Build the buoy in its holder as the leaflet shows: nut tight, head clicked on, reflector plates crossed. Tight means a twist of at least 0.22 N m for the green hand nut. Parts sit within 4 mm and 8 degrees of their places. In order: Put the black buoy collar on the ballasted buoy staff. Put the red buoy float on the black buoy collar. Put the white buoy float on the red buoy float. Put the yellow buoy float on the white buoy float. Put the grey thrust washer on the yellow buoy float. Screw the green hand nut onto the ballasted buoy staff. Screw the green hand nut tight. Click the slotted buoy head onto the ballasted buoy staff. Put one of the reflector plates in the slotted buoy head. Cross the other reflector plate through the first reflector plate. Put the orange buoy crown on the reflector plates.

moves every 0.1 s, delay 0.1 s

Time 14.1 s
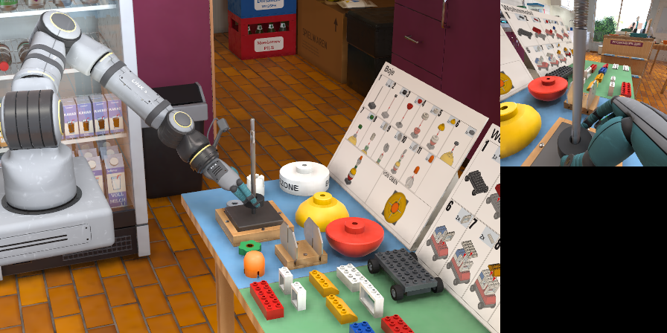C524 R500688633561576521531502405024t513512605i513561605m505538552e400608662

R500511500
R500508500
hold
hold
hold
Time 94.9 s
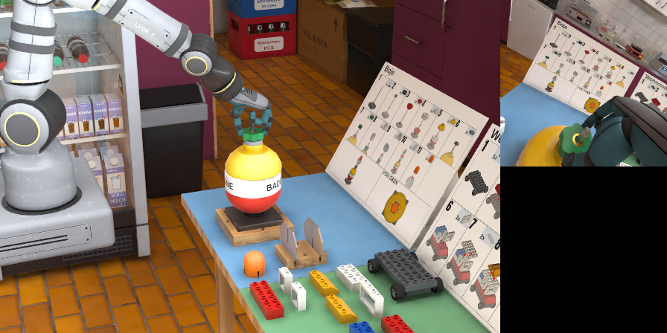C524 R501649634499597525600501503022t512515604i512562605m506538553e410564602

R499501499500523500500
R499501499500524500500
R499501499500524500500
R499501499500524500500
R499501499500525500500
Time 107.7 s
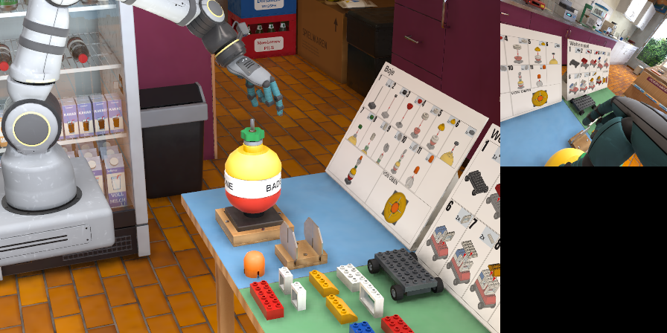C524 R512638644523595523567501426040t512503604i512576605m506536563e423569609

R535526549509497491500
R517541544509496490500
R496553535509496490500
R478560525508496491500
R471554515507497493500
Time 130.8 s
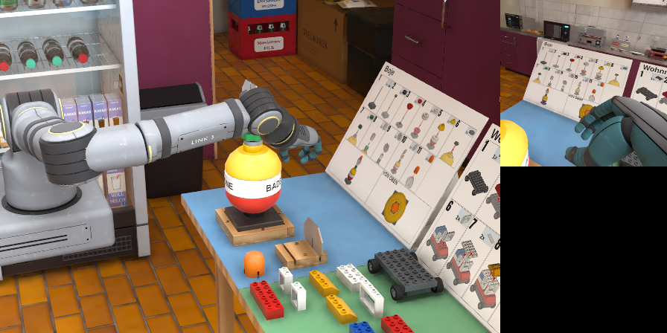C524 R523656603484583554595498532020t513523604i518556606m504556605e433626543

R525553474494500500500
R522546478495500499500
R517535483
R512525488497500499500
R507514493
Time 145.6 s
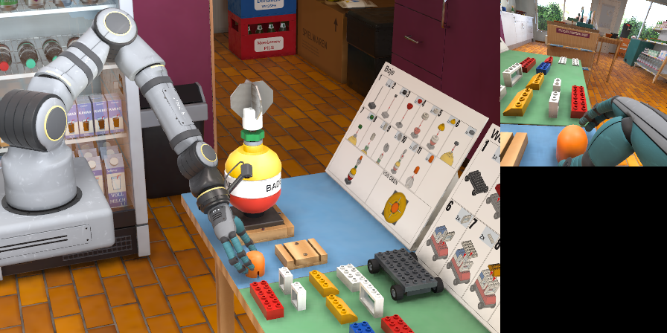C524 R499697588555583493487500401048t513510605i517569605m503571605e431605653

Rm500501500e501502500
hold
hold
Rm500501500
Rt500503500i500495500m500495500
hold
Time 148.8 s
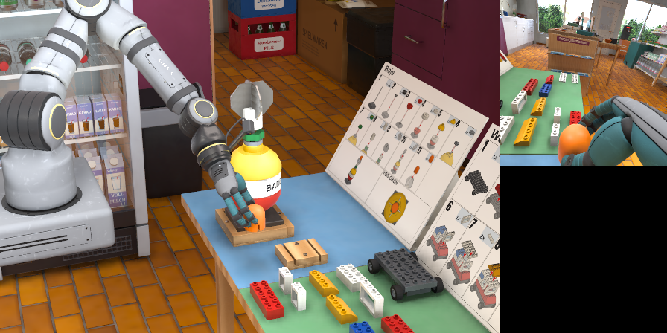C524 R500667588555583494488500401033t512513605i518559605m503559605e417585645

R500428499500499500500e463463468
R500428499499499500500e464468467
R500428499499498500500e466474468
R500428499
R500428500500499500500
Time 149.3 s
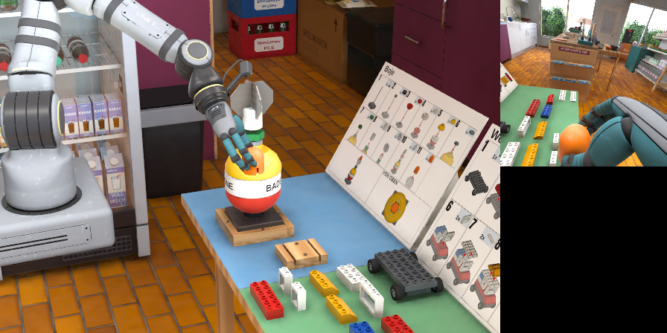C524 R500639588555583495490500400033t512513605i518559605m503559605e403572633

R500428504500499500500
R501429511
R501436526499498500500
R501447541
R500463555499498500500
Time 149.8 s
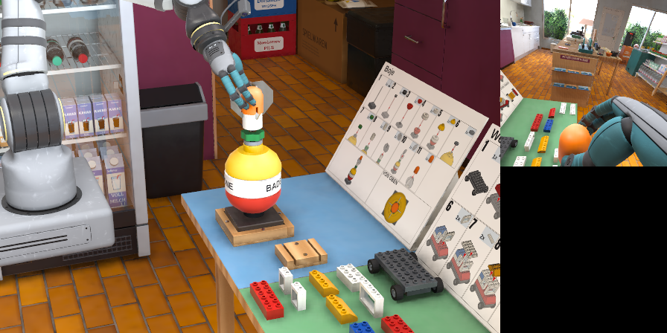C524 R500612594555583496492500400033t512513605i518559605m503559605e395570628

R500479565500498500500
R500491570
R500499571
R500509566500499500500
R500517557
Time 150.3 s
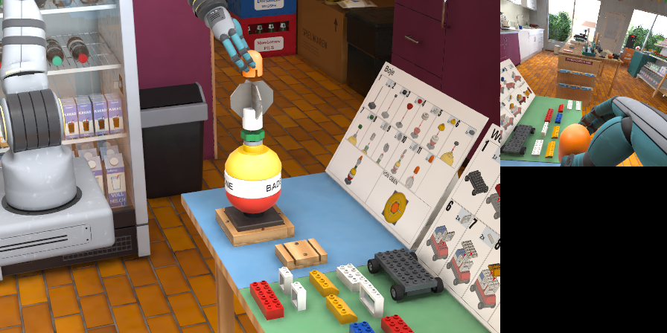C524 R499608620555583496494500400033t512513605i518559605m503559605e396573634

R500522544
R500522531501499500500
R500516518
Rt503521496
hold
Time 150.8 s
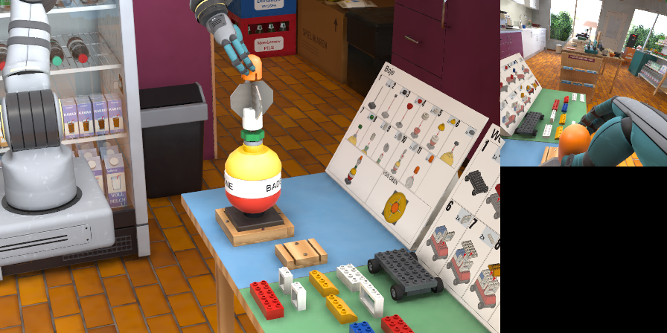C524 R499615633555583497495500400033t512513605i518559605m503559605e397577639

hold
hold
hold
R501502499500500499500
R501504499499500499500
R500506499
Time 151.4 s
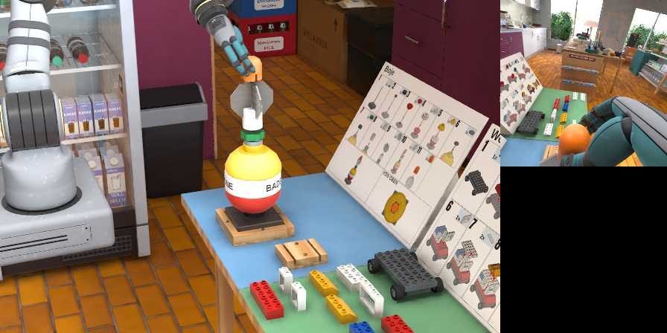C524 R499615633556583497495500400033t513513605i518559605m503558605e397577640

R500507499
R500508499
R500508499
R500508499
R500507499
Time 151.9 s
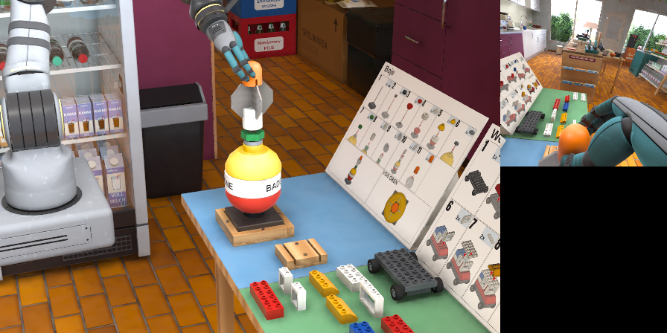C524 R499618633556583496495499400033t513513605i518559605m503558605e396578640

R501507500
R501507500
hold
R501503500500499499500
hold
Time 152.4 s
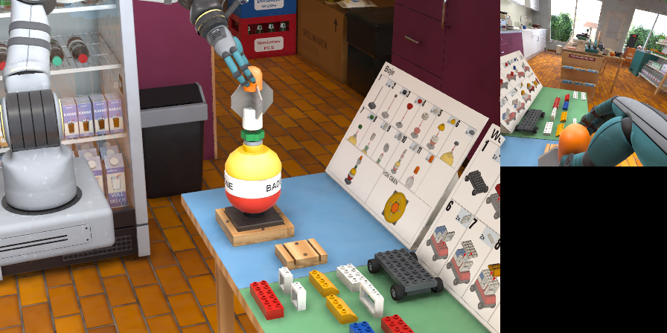C524 R499620633556583496495499400033t513513605i518559605m503558605e396578641

hold
R500501499500500500500
hold
Rt500511498i500493498m500497499
Rt500501500i500499500m500499500
Rt500499500i500501500m500501500
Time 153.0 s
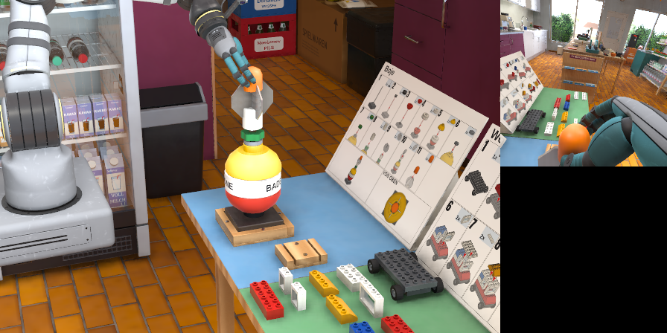C524 R499620633557582497495499400034t513512605i518559605m503558605e396578641

Rt500499500i500502500m500502500
Rt500499500i500502500m500503500
Rt500498500i500503500m500503500
R499498500t500493500i500510500m500510500
R496494500t500489500i500514500m500515500
R491487500t500485500i500518500m500519500
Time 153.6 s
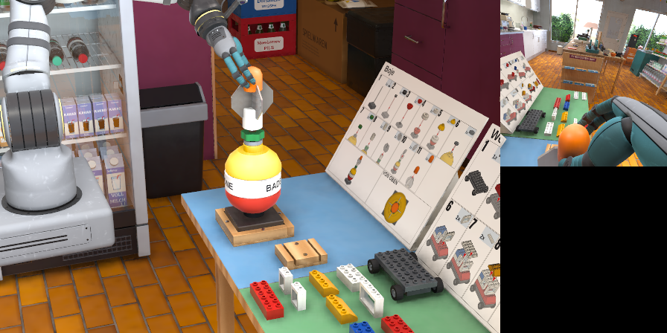C524 R499620633557582497495499400052t513505605i518570606m503569605e396578641

R486481500t500490500i500513500m500514500
R479474500e483491485
R471467499
R467464498t500501500
R465466497
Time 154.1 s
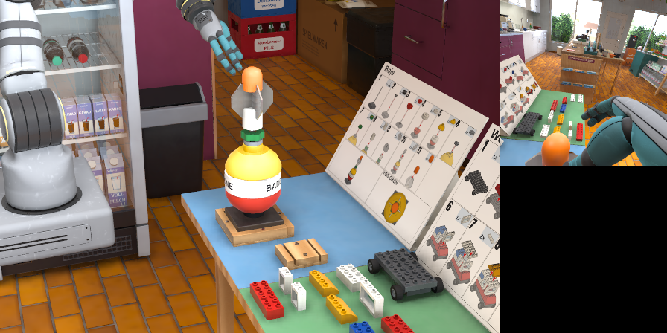C524 R490609633557582497496499400075t513495605i518583606m503582605e388575635

R469471497
R475477498
R483484498
R491491499
hold
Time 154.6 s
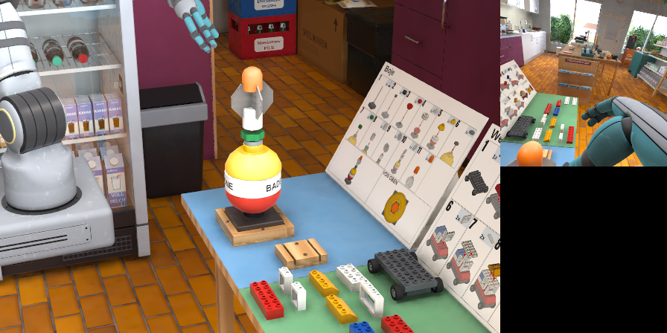C524 R481600632557582497495499400074t513496605i518583606m503583605e381575632

hold
hold
hold
hold
hold
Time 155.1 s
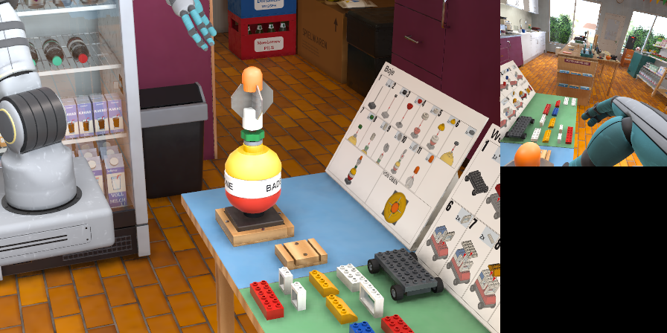C524 R480600632557582497495499400074t513496605i518583606m503583605e381575632

hold
hold
hold
hold
hold
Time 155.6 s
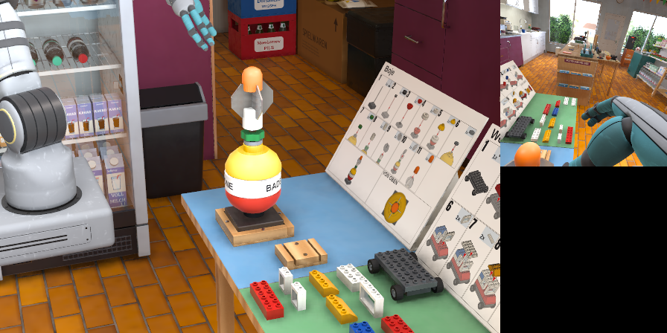C524 R480600632557582497495499400074t513496605i518583606m503583605e381575632

done
